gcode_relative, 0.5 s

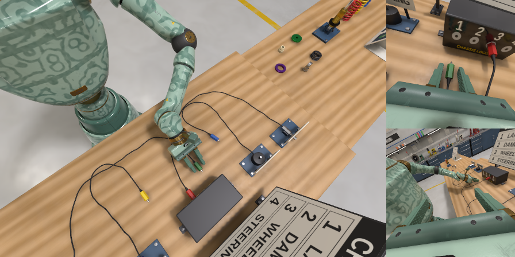R 380 -261 332, 6 97 -25, 98 -9 -15, 110. L 623 206 17, 80 5 -60, 7 -100 0, 34. Base. Camera 709 83 724, -28 26 -92, 60 80 4

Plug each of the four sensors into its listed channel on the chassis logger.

T2 G91 G1 X-0.4 Y-0.2 Z0.5 A0.2 B-0.2 C0.0 S0.2
